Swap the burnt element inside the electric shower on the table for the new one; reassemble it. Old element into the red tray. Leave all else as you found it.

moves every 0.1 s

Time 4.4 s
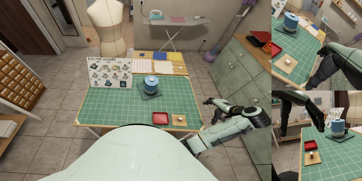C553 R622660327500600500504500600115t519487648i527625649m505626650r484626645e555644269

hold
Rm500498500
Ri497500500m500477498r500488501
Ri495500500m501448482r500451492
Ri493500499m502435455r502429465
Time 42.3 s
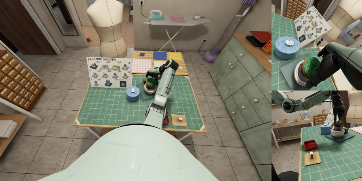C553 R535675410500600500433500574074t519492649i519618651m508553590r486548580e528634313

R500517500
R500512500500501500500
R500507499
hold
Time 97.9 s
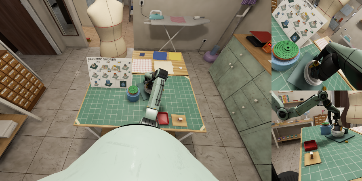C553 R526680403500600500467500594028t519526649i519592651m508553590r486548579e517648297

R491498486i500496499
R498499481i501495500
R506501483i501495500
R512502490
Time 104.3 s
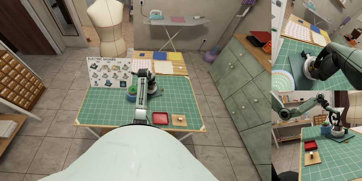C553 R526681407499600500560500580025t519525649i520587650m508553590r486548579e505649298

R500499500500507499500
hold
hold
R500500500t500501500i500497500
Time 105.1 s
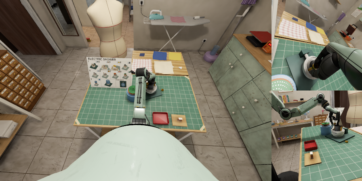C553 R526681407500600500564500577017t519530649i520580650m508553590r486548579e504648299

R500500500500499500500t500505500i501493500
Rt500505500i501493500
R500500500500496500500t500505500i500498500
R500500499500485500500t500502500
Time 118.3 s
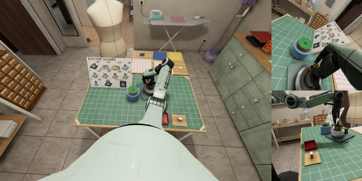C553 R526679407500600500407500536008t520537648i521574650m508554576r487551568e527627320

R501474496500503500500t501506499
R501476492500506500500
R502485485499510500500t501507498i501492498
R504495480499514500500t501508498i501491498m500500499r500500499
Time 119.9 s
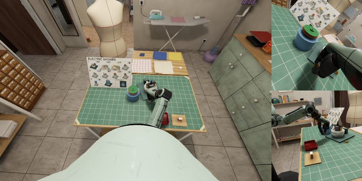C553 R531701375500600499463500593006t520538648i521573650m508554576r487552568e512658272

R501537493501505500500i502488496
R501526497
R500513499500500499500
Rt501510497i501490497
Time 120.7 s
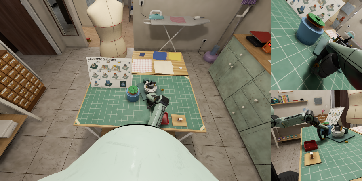C553 R532713373500600500467500594007t520537649i521574650m508554576r487552568e510659268

R500500500500499500500t499500500i500499500
Rt499500500i499500500
R500500500500500500500t500499500i500501500
hold
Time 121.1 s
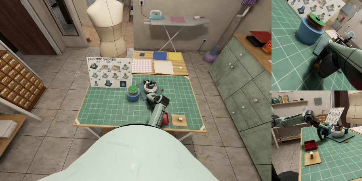C553 R532713373500600500466500594009t519536649i521574650m508554576r487552568e511659268

R500499500t501498500i500503500
R500492500t500494500i499508500m500500502r500499503
R500483500t500493500i499509500m500499506r500497507
R500480500i499506500m500499505r500497508
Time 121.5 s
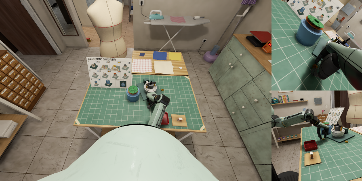C553 R532710373500600500466500594017t520531649i520581650m508553578r487551570e511659268

R500482500m500499508r500498508
R500490500m500501505
R500497501m499501505r500500504
Rm499500503
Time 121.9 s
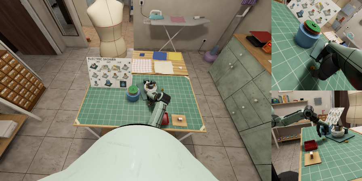C553 R532705373500600500466500594021t520528649i520584650m508553586r487549578e511659269

Rm500500503
Rm500500502
Rt500497501i500505501m500500505
Rt499485502i500518502m499502521
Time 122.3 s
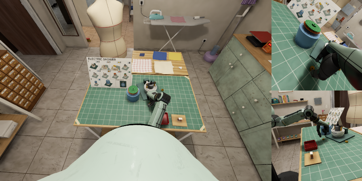C553 R532705373500600500466500594023t520527649i520586651m508552591r487549580e511659269

Rt500471501i503530501m498524548
Rt500464498i507531499m499560555
Rt501472496i507523497m498563538
Rt500485497i508513497m502551514
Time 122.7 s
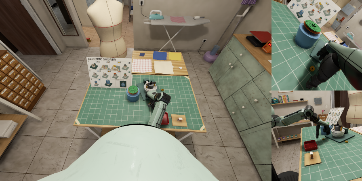C553 R531705373500600500466500594106t520490648i527621650m506610649r487549580e511659269

Rm502524502
Rt500498500m502511500
hold
hold
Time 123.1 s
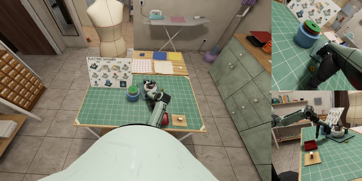C553 R532705373500600500466500594115t520487647i530622650m508626650r487549580e511659269

R500486503t500507502i500499500m500497500
R501471507t500511501i500496499m500494500
R501459511t500511501i500494499m500491500
R501452514t500509500i501493499m500490500
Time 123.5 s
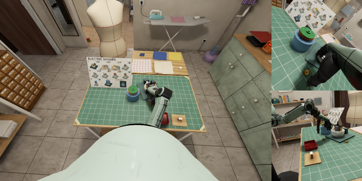C553 R532691376500600500466500594100t520498649i530615650m508619650r487549580e513658273

R501449517t500508499i501492499m500489500
R502452519t500510500i500491500m500489500
R503462526t500511500i500490500m500489500
R503473534t500506500i500489500m500489500
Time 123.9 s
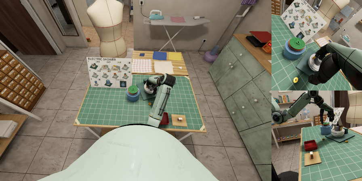C553 R533672387500600500466500594076t520509649i531604650m508605650r487549580e517653287

R504486544t500504500i500495500m500495500
R504496550t500503500i500496500m501495500
R504503545t500504500i500498500m501497500
R503509535t500502500m500498500
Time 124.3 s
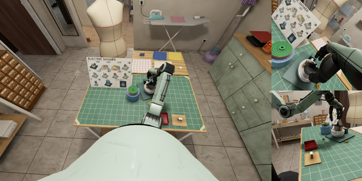C553 R534671406500600498466501594066t520513649i531598650m508599650r487549580e522643303

R502516521t500506500i500495500m500496500r500500498
R501520509t500499500i500499500m500499500r500499500
R501515502t499500500i500501500
Rt500499500i500502500r500500501
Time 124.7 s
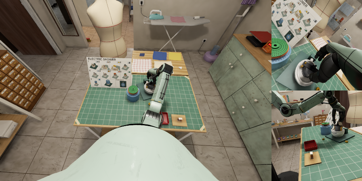C553 R535677411500600499466501594064t519514649i531597650m508597650r487548579e522641306

R500501499501501500500
R500500500
hold
R500501500
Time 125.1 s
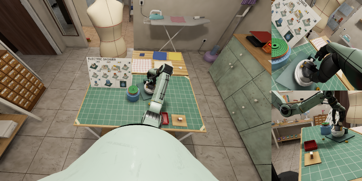C553 R535677411500600500467500594063t520515649i531597650m508598650r487548580e522641306

R500508500
R500516499500501499500
R500520499
R499521499
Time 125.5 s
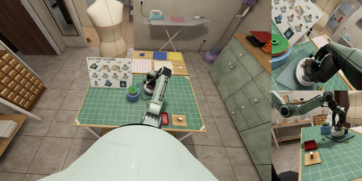C553 R535684411500600500467501595063t520515649i531597650m508598650r487548580e521642304

R500518500
R500513500
R500507500
hold
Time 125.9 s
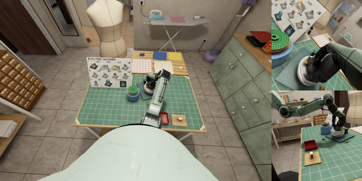C553 R535689411500600500467500595063t520515649i531597650m508598650r487548580e521643303

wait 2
Rt500504500i500496500m500496500
Rt500505500i500495500m500495500
Rt500505500i500495500m500495500
Rt500504500i500495500m500495500
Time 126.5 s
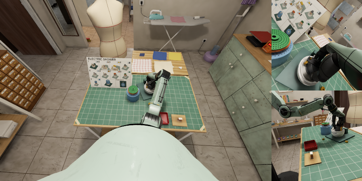C553 R535689411500600500467500595055t520519649i531593650m508593650r487548580e521643303

Rt500504500i500495500m500495500
Rt500504500i500495500m500495500
Rt500504500i500495500m500495500
Rt500499500i500495500m500499500
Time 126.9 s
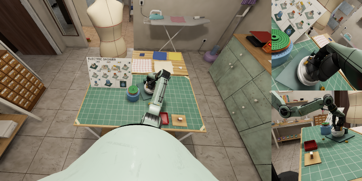C553 R535689411500600500467500595047t520522649i531588650m508588650r487548580e521643303

Rt500502500i500499500m500499500
Rt500508499i500498499m500497499r500500498
Rt501514498i499497499m500495498r500500496
Rt501514498i499495499m500494498
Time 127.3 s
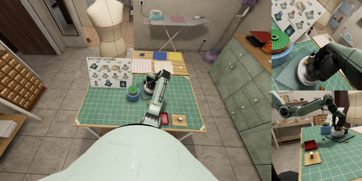C553 R535689411500600500467500595045t520523649i531587650m508588650r487548578e521643303

R500493500t501514498i499493499m499493498r500500496
R500480500t501513498r500500497
R500468500r500500497
R500460500r500501497
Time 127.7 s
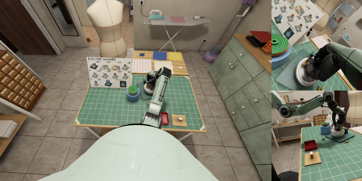C553 R535681410501600500467500595044t520523649i531586650m508587650r487549573e521642304

R503463496
R508476491r500501497
R516489482
R525497473r500501497
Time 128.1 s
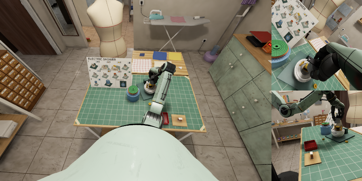C553 R539670406501600500467500595044t520523649i531586650m508587650r487550570e523642304

R531503467
R531508464
R528516468t500513498r500501499
R522527476
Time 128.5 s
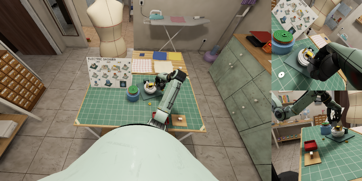C553 R552673392500600501467500595044t520523649i531586650m508587650r487551568e527647295

R515538483
R510546487
R508549490
R507550491
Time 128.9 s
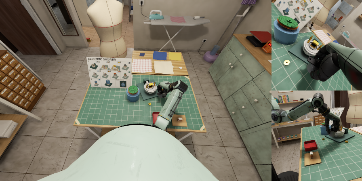C553 R557693385500600500467500594044t519523649i531586650m508587650r487551568e526650287

R506543494
R502532497
R500519500
hold
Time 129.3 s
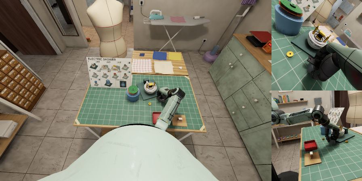C553 R559708384500600499467501595044t519523649i531586650m508587650r487551568e526651285

R500501500
hold
hold
Rt501507499i500497499m500497499
Rt501500500i500499500m500499500
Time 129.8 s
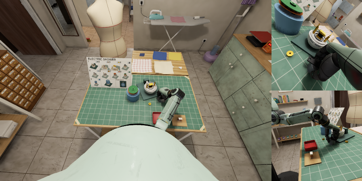C553 R559708384501600500467500595045t519523649i531587650m508588650r487551568e526651285

Rt500499500i500501500m500501500
hold
Rt500499500i500501500m500501500
R500498500i500502500m500502500
R500489500t500495500i500505500m500505500r500500501
R500478500t500493500i500509500m500508500r500498505
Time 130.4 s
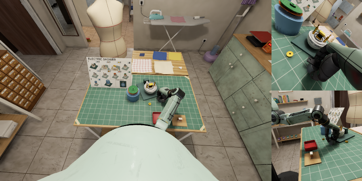C553 R559706384500600500467500595050t519520649i531590650m508590650r487551568e526651285

R500467500m500507500r500499506
R500461500t500497500i500505500r500499506
R500467501500499501500r500499507
R500478501
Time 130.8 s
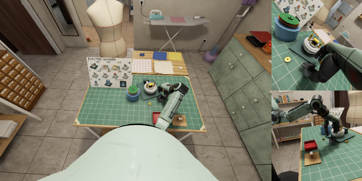C553 R559691384500600500467500594063t519515649i531597650m508597650r487550575e527651287

R500490500r500499504
R500497500
Rr500500501
hold
R499498501t500502500i500498500m500498500
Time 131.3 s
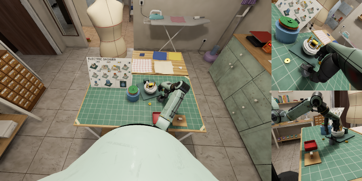C553 R559688384500600500467500594064t519514649i531597650m508597650r487549579e527650287

R494488507t500505500i500495500m500495500
R488477514t500509500i500491500m500491500
R480473522t500511500i500490500m500490500
R474475528t500501500i500499500m500499500
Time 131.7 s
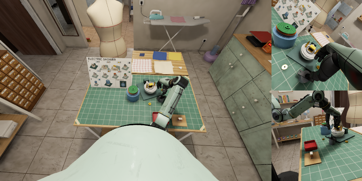C553 R554680390500600500467500594048t519522649i531589650m508589650r487549579e527648292

R469483535500501500500t501505499i500498499m500498499r500500499
R467491538t500500499i500498500m500498500r500500501
R469497535t500504500i500495500m500495500
R474500530t500503500r500500501
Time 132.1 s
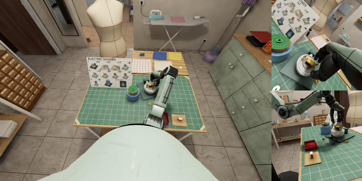C553 R540675405500600499468501595042t520525648i531586650m508586650r487549580e524643302

R483507519
R492513509t500504500i500498500m500498500r500500499
R497510503t500499500i500499500m500499500
R500504500t499500500
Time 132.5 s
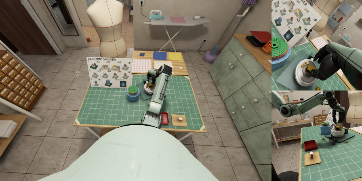C553 R535679411500600499467500595036t520529648i531583650m508584650r487549580e521642305

hold
Rt500501500
R500502500
R500511499
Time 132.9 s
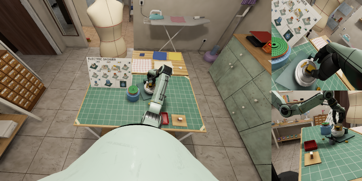C553 R535679411500600500468500595036t519528648i531583650m508584650r487549579e522642305

R501521499
R501523500
R500518500
R500510499500500499500
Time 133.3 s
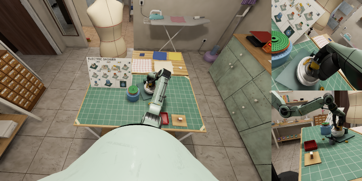C553 R535688411500600500467500595036t519528648i531583650m508584650r487549579e521643304

hold
R500500500
hold
Rt500501500i500499500m501499500
Rt500504500i500495500m501495500
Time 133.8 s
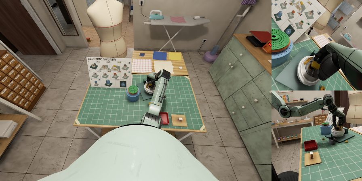C553 R535689411500600500468500595035t519529648i531583650m508583650r487549579e521643303

Rm500495500
Rt500504500i500495500m500495500
Rt500504500i500495500m500495500
Ri500495500m500495500
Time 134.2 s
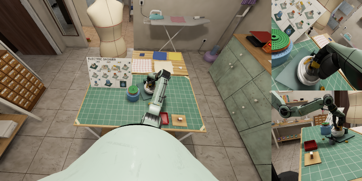C553 R535689411500600500468500595023t520534648i531576650m508576650r487549579e521643303

Rt500504500i500495500m500495500
Rt500501500i500495500m500495500
Ri500499500m500499500
Rt500506499i499498499m500498499r500500498
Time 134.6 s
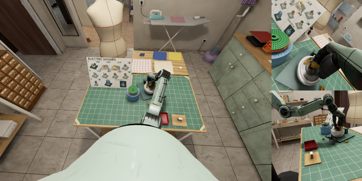C553 R535689411500600500468500595021t519533649i531573650m508574650r487549579e521643303

R500498500t501509498r500500496
R500486500
R499474500t501509498i500496499m499496498r500500497
R496470499t500508498i500495499m499495498r500500497
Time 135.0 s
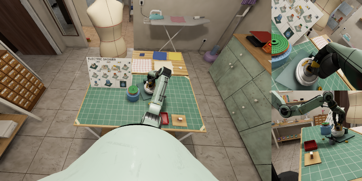C553 R535682410501600500468500595019t520536648i531574650m508574650r487549575e521643304

R492473497r500500497
R481482493r500501497
R469493489r500501497
R459498484
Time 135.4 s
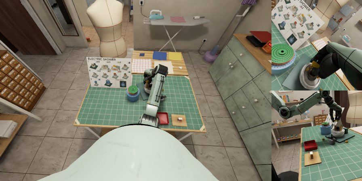C553 R524675407501600500468500595019t519536648i531574650m508574650r487550571e517645302

R453500481r500501497
R450500480
R451500481
R455501483r500501498
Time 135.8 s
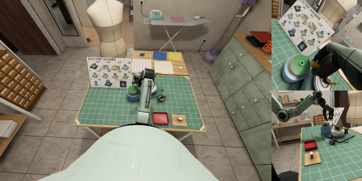C553 R503675398501600500468500595019t519536648i531574650m508574650r487551569e508651294

R461503485
R475509490
R488514495
R496510499
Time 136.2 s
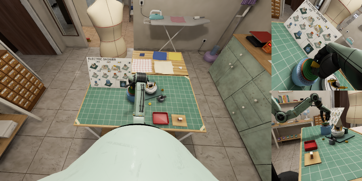C553 R493679394501600500468501595019t519536648i531574650m508574650r487551567e503654288

hold
hold
hold
R500505499
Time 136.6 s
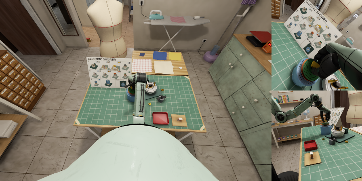C553 R493679394500600500467500595019t519536648i531574650m508574650r487551567e503654288

R501510498
R502508499
R501503500
hold
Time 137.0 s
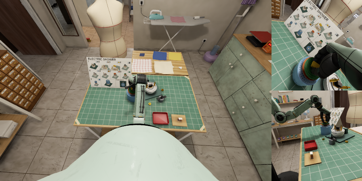C553 R494682394500600500467500595019t519536648i531574650m508574650r487551567e503654287

hold
Rt500504499i499498499m500498499
R500500500500499500500t501500500i500500501m500499500
Rt500499500i500501500m500501500
R500501500500501500500
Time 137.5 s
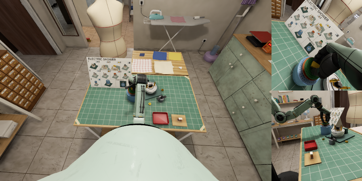C553 R494682394500600500467500594021t520534649i531574651m508574650r487551567e503654287

R500501500500501500500t500499500i500502500m500502500
R500499500500499500500i500502500
R500489500t500496500i500506500m500504500
R501479501m500504500r500500501
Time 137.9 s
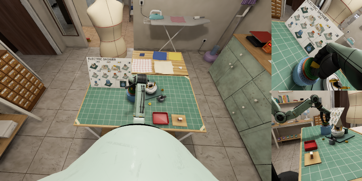C553 R494680394500600500466500594024t519533649i531577650m508576650r487551567e504654287

R506478503t500498500i500505500m500504500r500498505
R513484505t500501500i500502500r500499506
R524493509r500499506
R534500514r500499507
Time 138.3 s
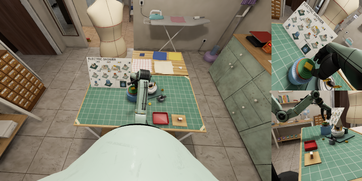C553 R500673396500600500467500594030t519531649i531581650m508580650r487550573e506652292

R542503517r500499506
R546503518500501500500r500499505
R547504518
R545504518
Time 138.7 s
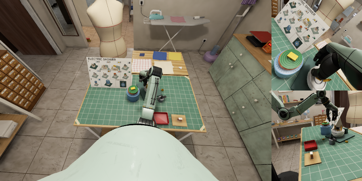C553 R519675404500600499467501594030t519532649i531581650m508580650r487549579e514647299

R541504516
R534505513
R522511508
R510514504
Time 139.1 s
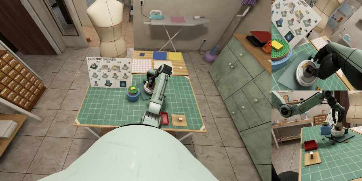C553 R534678410500600499467500594030t519532649i531581650m508580650r487549580e521642305

R503510501
hold
hold
R500512500
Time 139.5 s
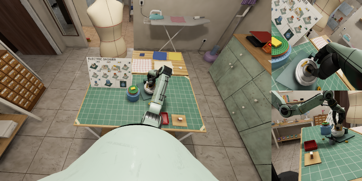C553 R535680410500600500467500594030t519532649i531581650m508580650r487549580e522642305

R500522500
R499523500
R499518500
R500511500
